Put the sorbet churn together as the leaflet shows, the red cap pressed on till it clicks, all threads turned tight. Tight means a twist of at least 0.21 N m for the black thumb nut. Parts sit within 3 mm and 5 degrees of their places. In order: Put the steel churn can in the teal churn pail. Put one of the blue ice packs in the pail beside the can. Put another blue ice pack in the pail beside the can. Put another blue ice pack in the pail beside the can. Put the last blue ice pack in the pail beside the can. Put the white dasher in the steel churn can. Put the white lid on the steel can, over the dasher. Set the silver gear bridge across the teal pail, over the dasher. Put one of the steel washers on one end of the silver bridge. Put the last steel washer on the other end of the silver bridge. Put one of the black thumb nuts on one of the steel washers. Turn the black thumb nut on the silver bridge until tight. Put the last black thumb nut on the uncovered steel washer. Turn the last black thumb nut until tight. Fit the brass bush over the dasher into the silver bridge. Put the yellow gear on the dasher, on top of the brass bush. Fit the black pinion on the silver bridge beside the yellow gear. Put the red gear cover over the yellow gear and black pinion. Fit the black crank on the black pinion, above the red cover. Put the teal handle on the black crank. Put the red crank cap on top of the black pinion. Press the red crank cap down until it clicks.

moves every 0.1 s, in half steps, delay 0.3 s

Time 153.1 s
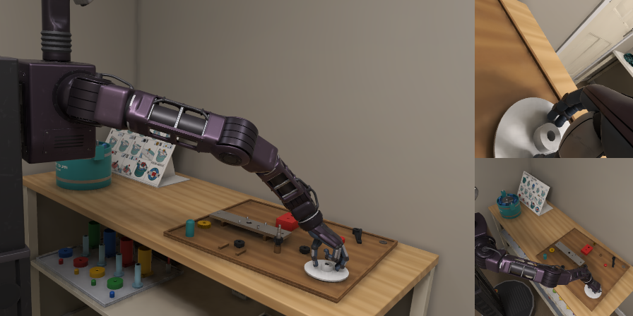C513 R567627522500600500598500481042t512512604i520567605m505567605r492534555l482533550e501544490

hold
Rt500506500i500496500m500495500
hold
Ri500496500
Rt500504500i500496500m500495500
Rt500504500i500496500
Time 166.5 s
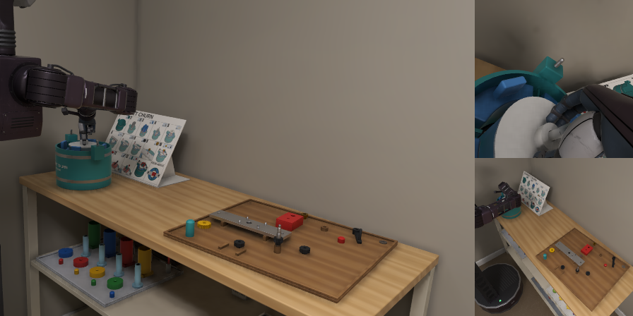C513 R356591690502600501467500594039t512513604i519565605m504564605r492535549l482534544e410541620

R498450500l500500501
R496432499t500501500r500500502l500500501
R496430499l500500501
R498442498l501499503
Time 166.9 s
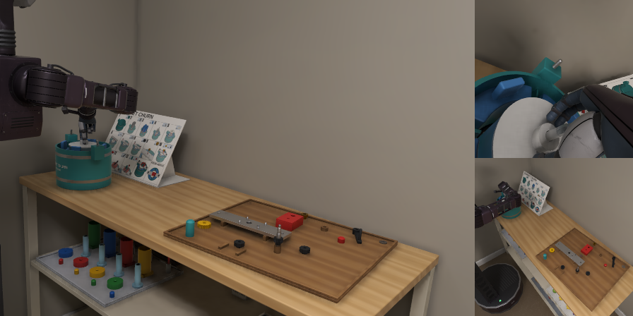C513 R357588690502600501467500594039t513513604i520565605m505565605r492534554l482533547e411539620

R498460498
hold
R498494500
hold
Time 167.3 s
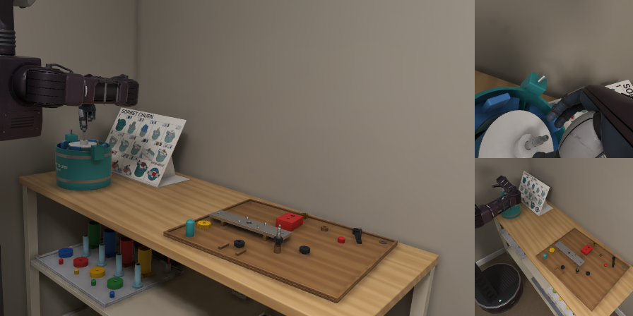C513 R356576690502600501467500594038t513514604i520565605m505565605r492534556l482533549e411533620

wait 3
B500499495
B500494482
B501489464
B501484449
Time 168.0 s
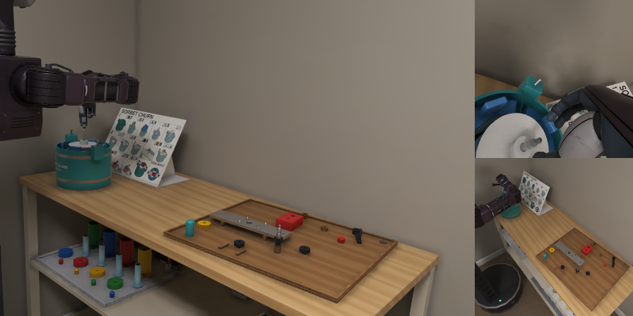C513 R356575690502600501467500594038t513514604i520565605m505565605r492534556l482532550e412532620

R505498495502500502500 B501481439
B501481438
B501483443
B500486455
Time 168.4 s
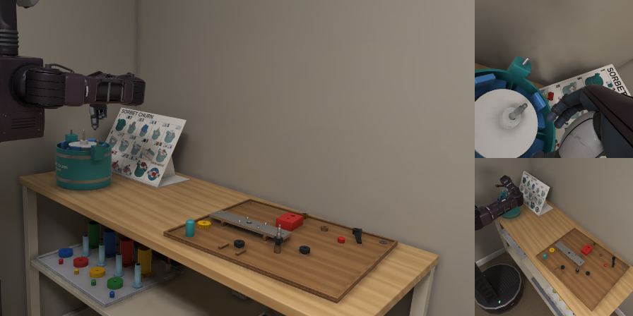C513 R376575684503600500478500598038t513514604i520565605m505565605r492534556l482532550e425532606

B500491472
hold
hold
hold
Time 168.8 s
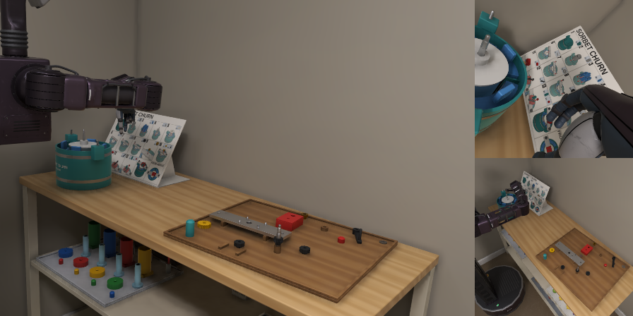C513 R401575672502600501493499600038t513514604i520565605m505565605r492534556l482532550e436532590

hold
hold
hold
hold
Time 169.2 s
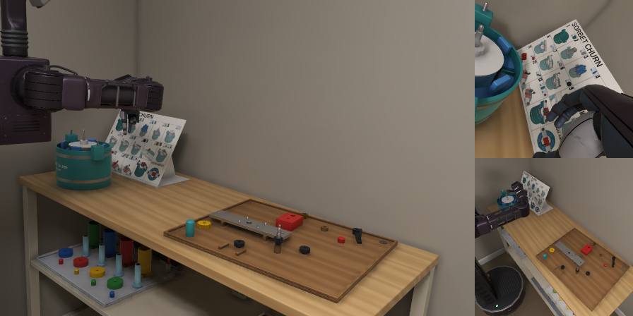C513 R402575672502600500494500600038t513514604i520565605m505565605r492534556l482532550e436532590

hold
R498502500
R498510500e500512500
R498526500e500526500
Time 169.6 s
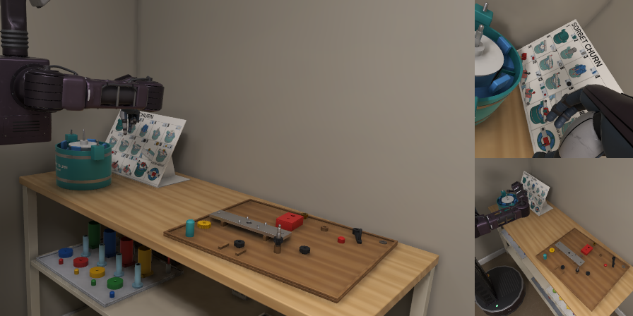C513 R402575672502600501494500600038t513514604i520565605m505565605r492534556l482532550e436532590

R498542500e500542500
R498554500e500552500
R498564500e500560500
R498558500e500558500
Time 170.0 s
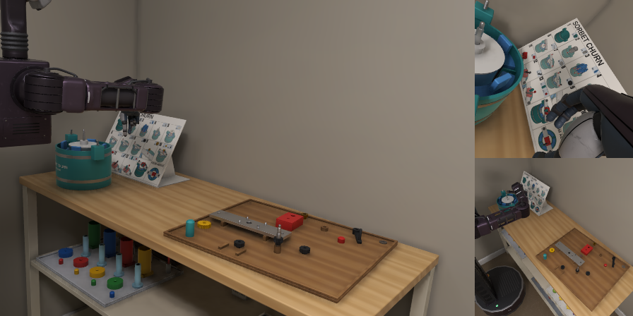C513 R402578672502600501494500600038t513514604i520565605m505565605r492534556l482532550e436537590

R496552497e500554500
R496548497e500550500
R498544500e500544500
R498542500e500544500
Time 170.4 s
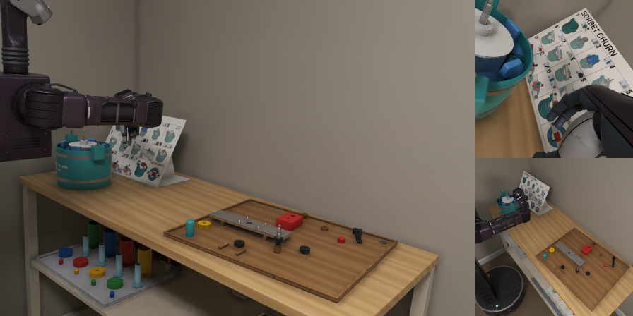C513 R402590672502600501494500600038t513514604i520565605m505565605r492534556l482532550e436548590

R498542500e500544500
R498538500e500542500
R498526500e500530502
Re500514502
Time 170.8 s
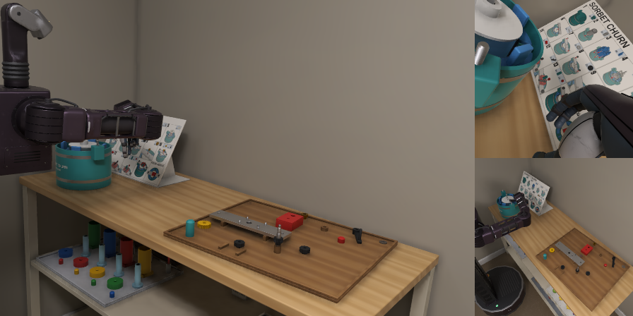C513 R402599672502600501494500600038t513514604i520565605m505565605r492534556l482532550e436557590

hold
hold
hold
hold
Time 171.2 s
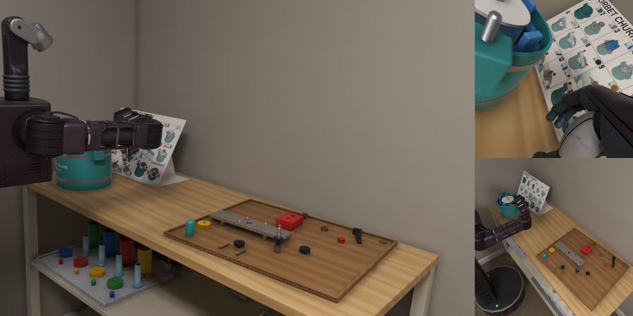C513 R402603672502600501494500600038t513514604i520565605m505565605r492534556l482532550e436561590

R522504482500504500500t500496500i500504500m500503500
R550506461500508500500t500484500i500516500m500515500
R583510437500514500500m500515500
R605510422500518500500
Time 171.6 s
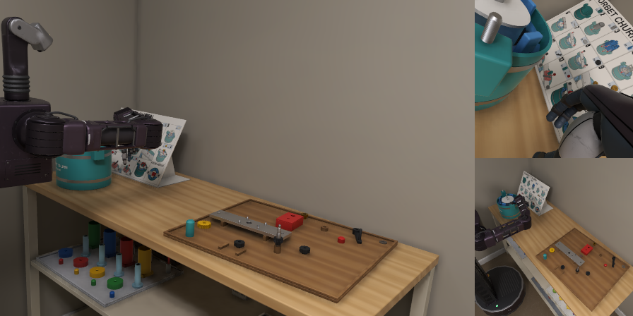C513 R403603671502600500494500600039t513514604i520565605m505566605r492534556l482532550e437561589

R617512412500520502500
R619514411500522502500e563506394
R619514409500522500500e553502394
R619514411498522500500e543502394
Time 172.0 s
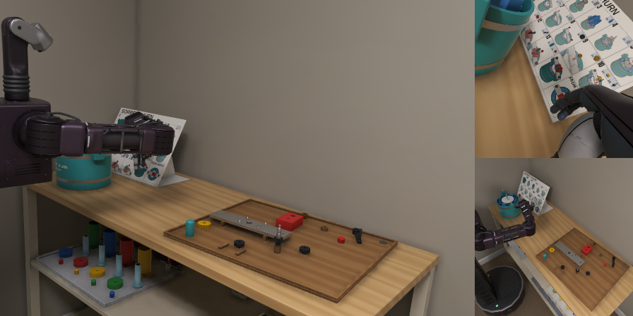C513 R422605658502600501505499600069t513499605i520580605m505580605r492534556l482532550e450563573

R619514411498520500500e535500395
R621514411498520500500
R621514409498520500500
R619512411500522500500
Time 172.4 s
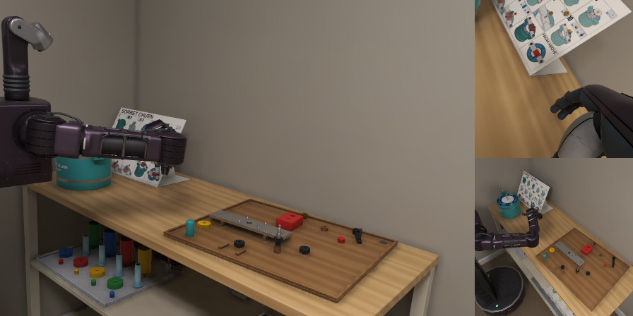C513 R446608640501600501520499598069t513498604i520580605m505580605r492534556l482532550e459564552

R621512411500522500500
R621514411500522500500
R619514411498520500500e497494430
R619514411498520500500
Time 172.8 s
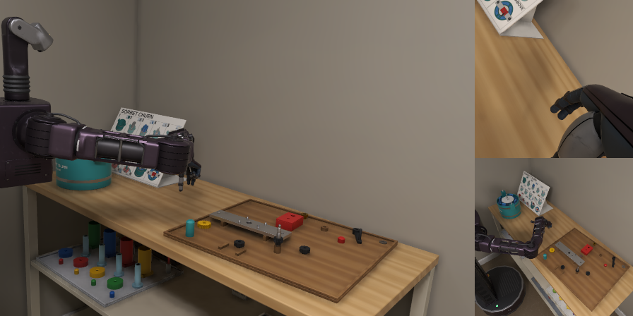C513 R470611622501600501534499594069t513498604i520580605m505580605r492534556l482532550e462565533

R621510411500522500500
R621514411500522500500
R617512412500522500500
R607514419498520500500
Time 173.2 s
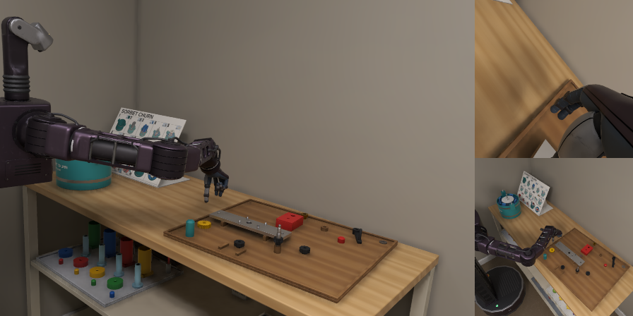C513 R494614605500600500546500589069t513498604i520580605m505580605r492534556l482532550e461564521

R583518439498516498500
R555522460498510498500
R526516481
R507506493
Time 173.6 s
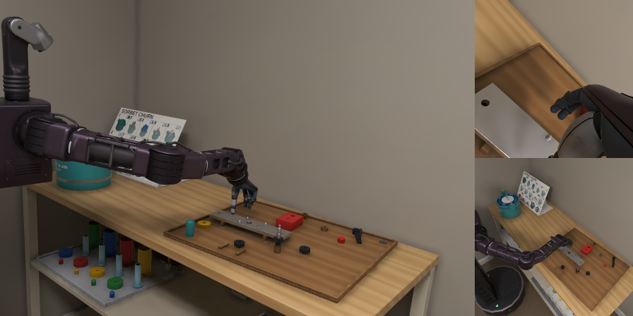C513 R515617589499600500558501582069t513498604i520580605m505580605r492534556l482532550e460566519

hold
hold
hold
hold
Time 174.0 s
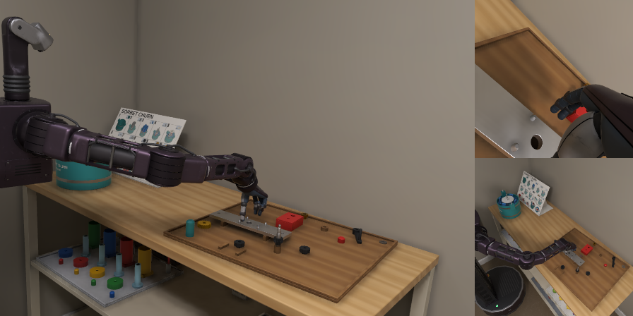C513 R519619587500600499559501581069t513498604i520580605m505580605r492534556l482532550e460567520

hold
R497496504
hold
hold
R496498499
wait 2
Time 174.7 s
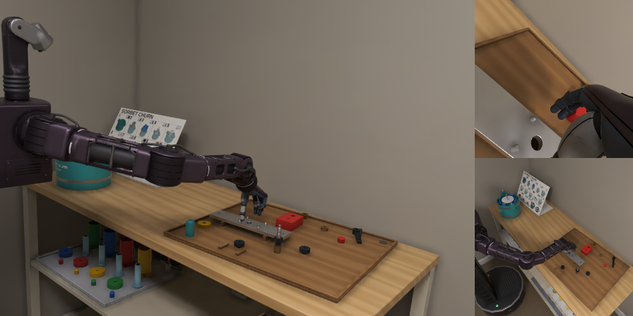C513 R519619587500600499559501581069t513498604i520580605m505580605r492534556l482532550e460567520

R496512499e500500500
R494526499e500502500
R494534499e500508502
R496530501e497514504
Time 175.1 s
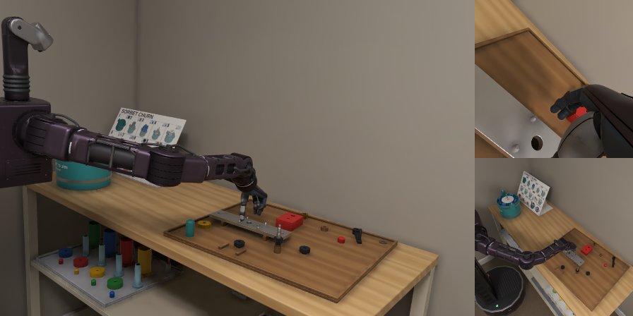C513 R518620587500600499559501581069t513498604i520580605m505580605r492534556l482532550e460567520

R498518502
hold
hold
hold
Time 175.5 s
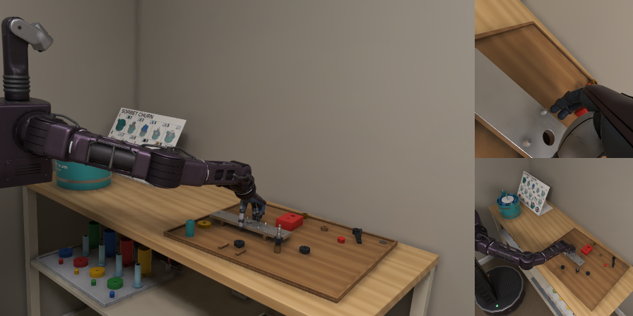C513 R518626587500600499559501581069t513498604i520580605m505580605r492534556l482532550e460569520

Rt500505500i500495500m500495500
hold
Rt500505500i500495500m500495500
Rt500505500i500495500m500495500
Rt500505500i500495500m500495500
Rt500505500i500495500m500495500
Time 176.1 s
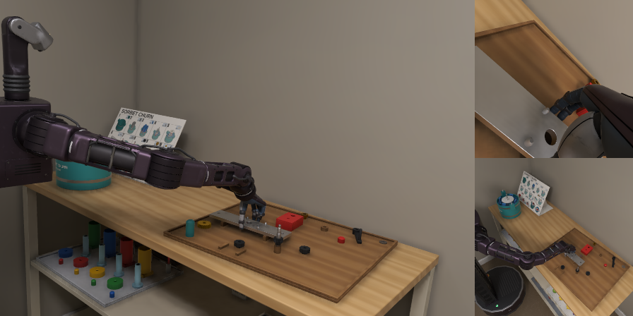C513 R518626587500600499559501581061t513502604i520576605m505576605r492534556l482532550e460569521

Rt500501500i500499500m500499500
Rt501519499i499491500m500492499r500500499l500501499
Rt502536492i499482498m500483496r500500497l500500498
Rt504548484i498475496m500477493
R498486500l501500498
R498462502t504547483i498474495m499475493r500500498l501500498
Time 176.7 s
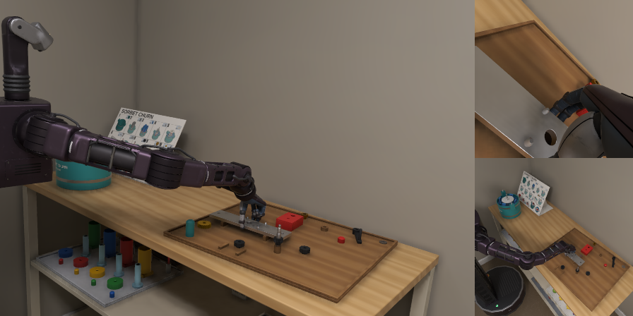C513 R518626587500600499559501581053t513506605i520572605m505572605r492534555l482533550e460569521

R498440502i498473495r500500498
R496430501r500500498l500500498
R496444499
R496466499r499500498l500500498
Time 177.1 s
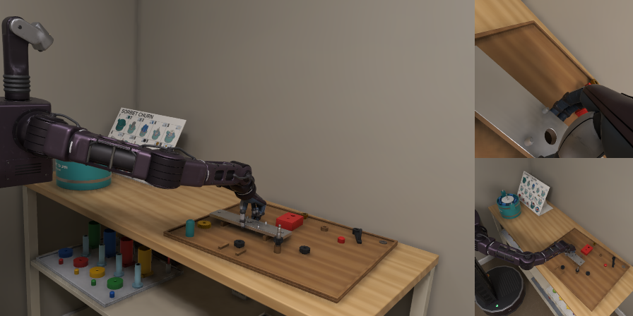C513 R518623587500600499559501581051t513508605i520572605m506572605r492534552l483533547e460567520

hold
hold
Rr500501498l500501499
B500501501
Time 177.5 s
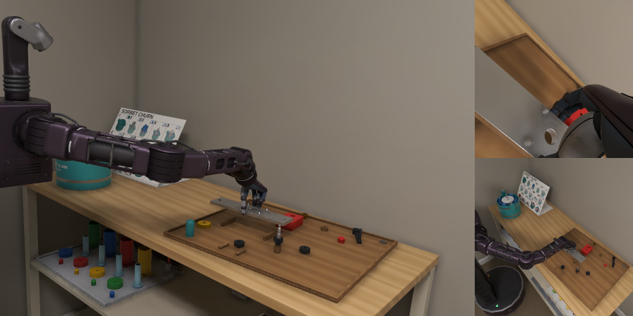C513 R518614587500600499559501581051t513508605i520571605m505572605r492534550l483533545e460564518

B498508507
B494520518
Rr500501499l500501499 B489533530
R488490508500500498500 B485545541
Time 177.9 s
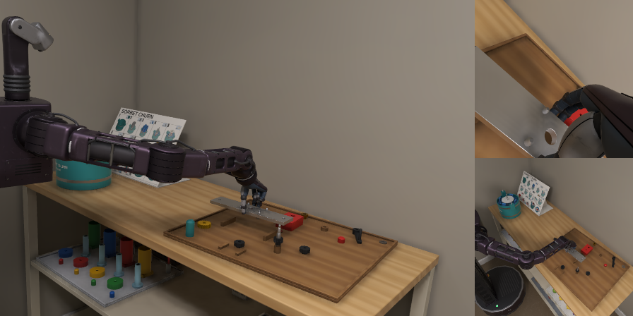C513 R517614588500600499559501581051t513508605i520571605m505572605r492534548l482534544e460564520

R491492504 B483553548
B481556551
B481555551
B483551547
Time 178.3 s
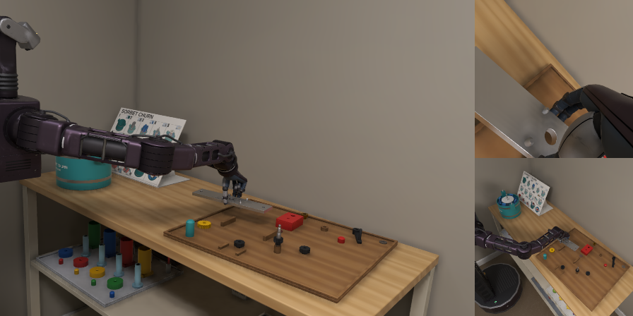C513 R495614617500600500549500587051t512508605i520571605m505572605r492535547l482535543e446564542

B486543539
B490532529
B495517516
hold
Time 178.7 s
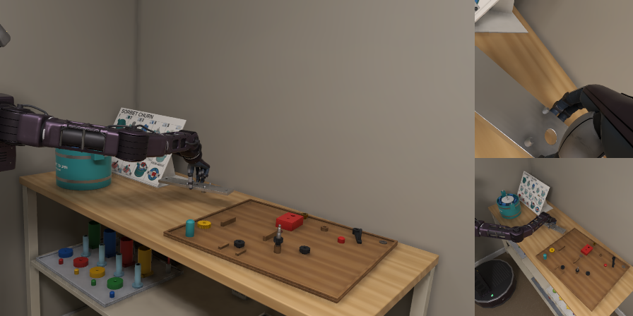C513 R464614648500600500537500593051t512508605i520571605m505572605r492535547l482535543e426564567

hold
hold
hold
hold
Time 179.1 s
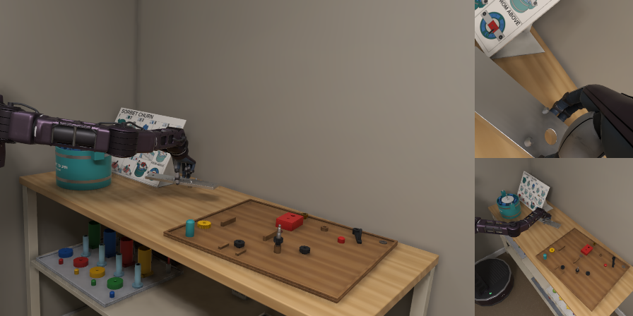C513 R458614654500600500534500594051t512508605i520571605m505572605r492535547l482535543e422564572

hold
hold
Rt506547483r500501499
hold
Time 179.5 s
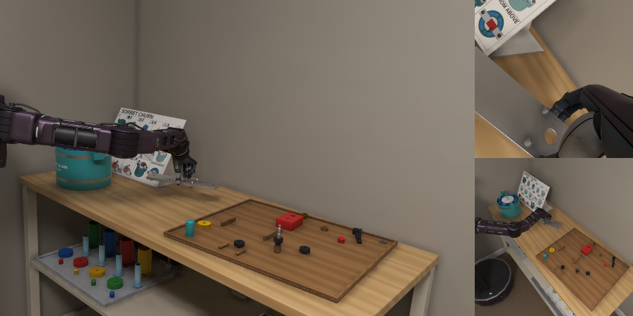C513 R458614654500600500534500594051t512508605i520571605m505572605r492535547l482535543e422564572

hold
R496464499
R494430499
R483390503500502500500
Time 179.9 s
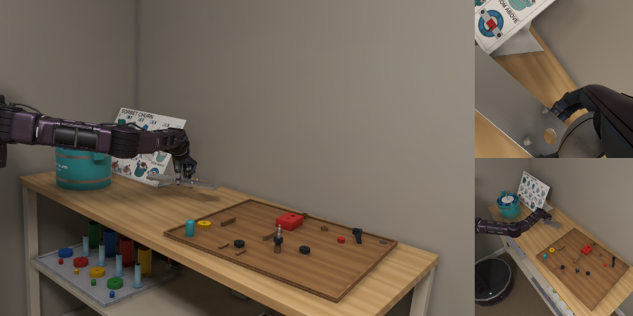C513 R458614654500600500534500594051t514507605i520571605m505571605r492536547l482535543e422564572

R466368510500504500500
R434368524500508500500
R404384534500512500500e497450514
R376420543498516500500t502547483i498474495e495456526
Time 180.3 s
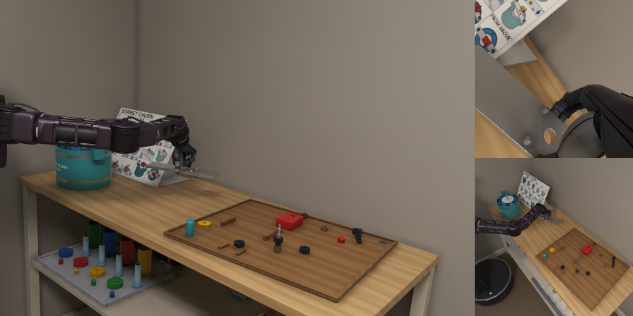C513 R456597654500600500535500594051t515507605i520571605m505571605r492536547l482535543e423558571

R360446549498520500500e492466539
R351466553500520500500e486452550
R347474552500520500500e478432559
R350476551500520502500e464412570
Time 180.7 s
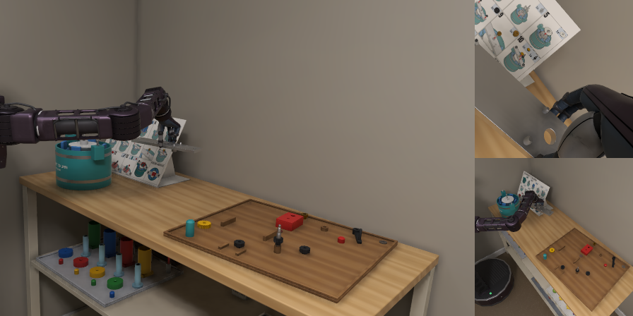C513 R434580662501600499545500589051t514507605i520571605m505571605r492536547l482535543e422550575

R349474553500520502500e447400584
R352478551500522502500e428394590
R350478551498522500500e405392594
R352476551498520500500e383394591
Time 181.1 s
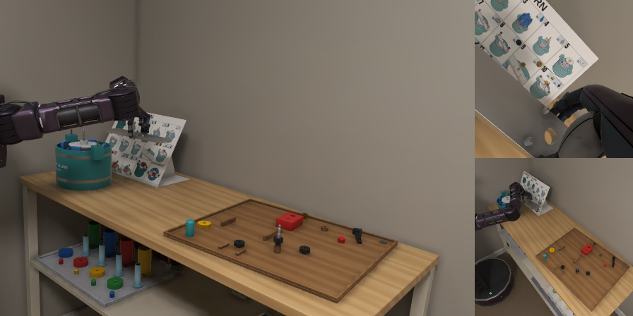C513 R405576673500600499556501583051t513507605i520571605m505571605r492536547l482535543e415534589

R352476551500520500500e363406588
R354476549500520500500e364436582
R363484545500520500500e374466574
R398506533500514500500e402486554
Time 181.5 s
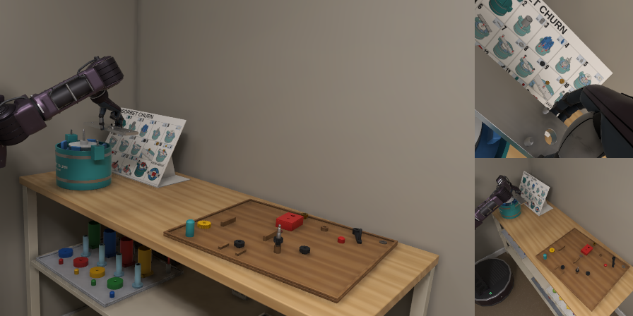C513 R377572683500600498568501574051t513507605i520571605m505571605r492536547l482535543e393514607

R439528519e438500537
R476524508502502500500e474506517
R494510501e495504507
hold
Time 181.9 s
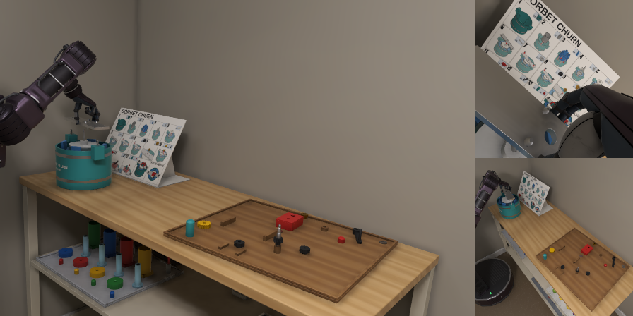C513 R356574690500600498575501567051t513507605i520571605m505571605r492536547l482535543e373510619

hold
hold
hold
hold
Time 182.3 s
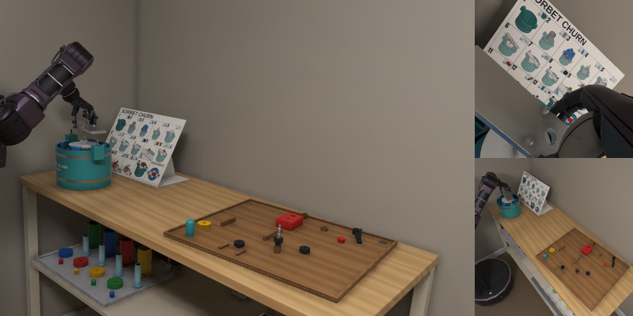C513 R356575690500600498575501566051t513507605i520571605m505571605r492536547l482535543e373510620

R499496496
hold
hold
hold
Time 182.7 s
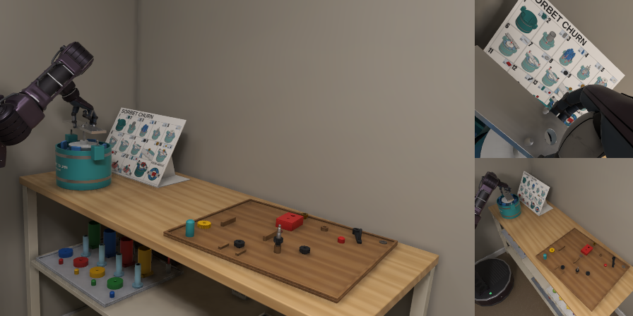C513 R356575690500600498575501566051t513507605i520571605m505571605r492536547l482535543e373510620

R498510500
R498524500
R498528500
R498520500
R498508498
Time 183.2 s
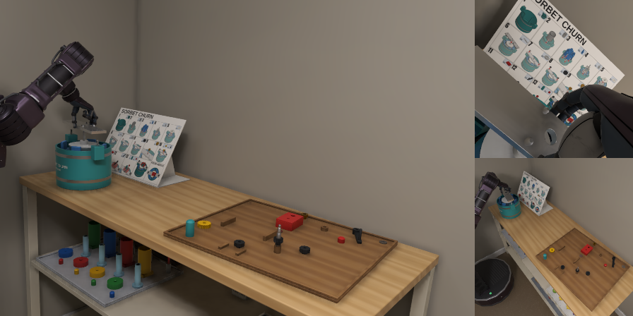C513 R356577690500600499575501566051t513507605i520571605m505571605r492536547l482535543e373511620

hold
R498498498
hold
hold
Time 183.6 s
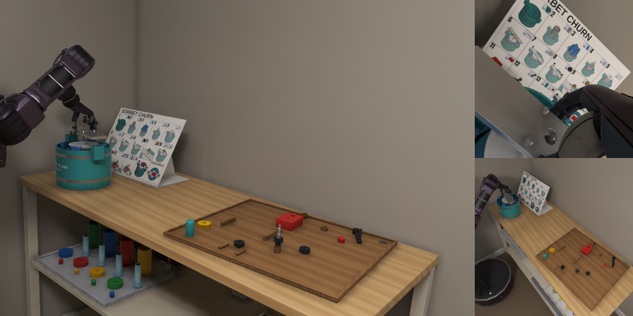C513 R356581690500600498575501566051t513507605i520571605m505571605r492536547l482535543e373513621

hold
R498498498
R498504498
R498508498
R498508500
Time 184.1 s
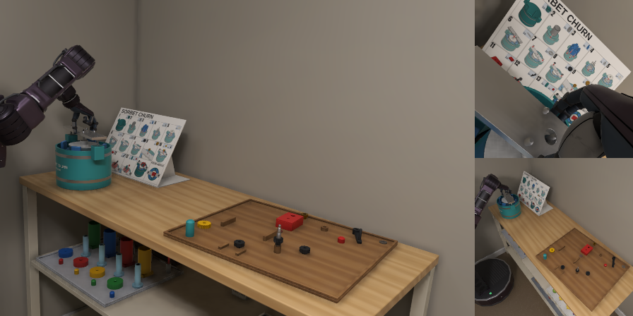C513 R356581690500600498575501566051t513507605i520571605m505571605r492536547l482535543e373513621

R496504499
hold
hold
hold
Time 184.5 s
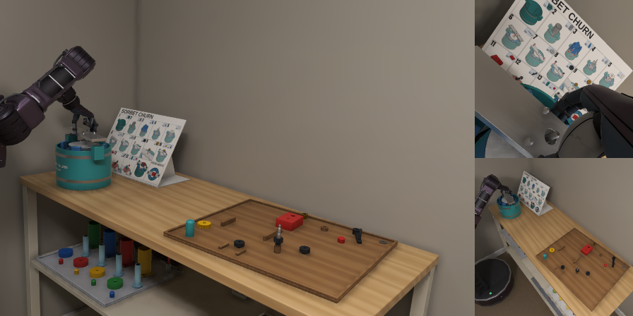C513 R356583690500600498575501566051t513507605i520571605m505571605r492536547l482535543e374514622

R498498498498500500500
R498502498
R498506498
R498510500
